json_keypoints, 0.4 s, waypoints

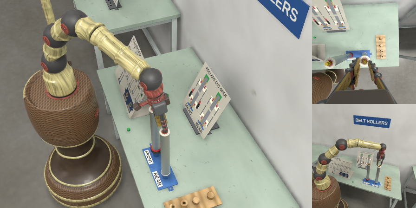R 649 -354 406, 13 7 -99, 47 -88 0, 28. Base. Camera 805 -1279 1539, -13 67 -73, 99 16 -3
{"arm": {"points": [633.4, -362.2, 524.2, 638.0, -333.0, 405.4, 660.6, -375.1, 405.6]}, "base": [0.0, 0.0, 0.000]}

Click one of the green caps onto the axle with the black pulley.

{"arm": {"points": [565.2, -312.4, 554.3, 566.6, -278.5, 435.5, 594.5, -330.3, 435.5]}, "base": [-0.4, 0.7, 0.000]}
